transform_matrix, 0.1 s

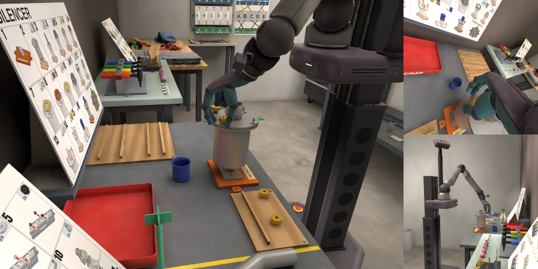R 457 243 198, 0 0 -100, 74 -67 0, 28, tips 15 25 125, 24 68 126, 6 68 125, -10 40 66, -21 39 59. Base. Camera 601 894 469, -14 -90 -42, -99 14 2
matrix: 0.674 0.739 -0.002 0.457 0.739 -0.674 0.003 0.243 0.001 -0.004 -1.000 0.198; gripper: 0.028; thumb: 0.015 0.025 0.125; index: 0.024 0.068 0.126; middle: 0.006 0.068 0.125; ring: -0.010 0.040 0.066; little: -0.021 0.039 0.059
base: 0.000 0.000 0.000

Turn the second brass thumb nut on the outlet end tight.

matrix: 0.675 0.738 0.000 0.425 0.738 -0.675 0.005 0.212 0.004 -0.003 -1.000 0.198; thumb: 0.016 0.026 0.124; index: 0.023 0.069 0.125; little: -0.022 0.039 0.059
